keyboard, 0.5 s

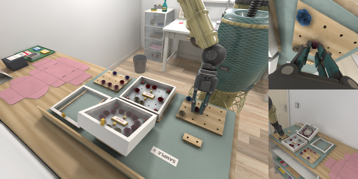R 267 471 426, -17 91 -38, 91 0 -41, 23. Base. Camera 528, -2 64 77, 100 4 0

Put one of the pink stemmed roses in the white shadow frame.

> a45 r50 w32 x3
